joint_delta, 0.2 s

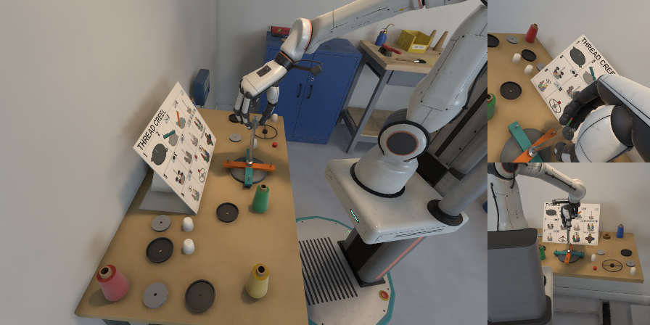R joints 46 -8 130 31 53 -100, 436 -214 233, 0 -1 -100, 98 19 0, 29, tips 21 41 176, 33 92 178, 9 92 178, -14 57 94, -30 55 85. Torso joints 508. Base. Camera 634 458 666, -18 -72 -66, -98 18 8

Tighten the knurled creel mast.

R519564436453640316501t500500500m500500500r500501500l500501499 B500500500
